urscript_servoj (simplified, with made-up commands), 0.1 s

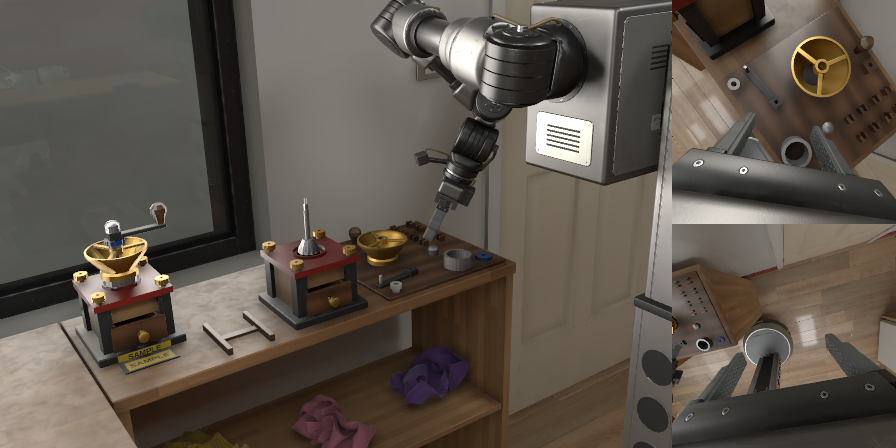R joints 130 40 -115 119 -77 27 166, 454 -282 368, 0 0 -100, 0 -100 0, 110. L joints 99 -6 -134 130 -74 -22 87, 391 173 113, 30 29 -91, 69 -72 -1, 76. Torso joints 803. Base. Camera -781 1090 674, 81 -47 -35, -52 -85 -5
right: servoj([2.2711, 0.6925, -2.0078, 2.0798, -1.3463, 0.4753, 2.8943])
right: rq_move(0)
left: servoj([1.7284, -0.0977, -2.3399, 2.2649, -1.2879, -0.3833, 1.5214])
left: rq_move(78)
set_torso([0.803])
set_base([0.000, 0.000, 0.0000])

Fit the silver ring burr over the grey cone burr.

right: servoj([2.2694, 0.6915, -2.0078, 2.0798, -1.3450, 0.4737, 2.8956])
left: servoj([1.6623, -0.1893, -2.3294, 2.1621, -1.2782, -0.3874, 1.4841])
set_base([0.000, 0.000, -0.0003])
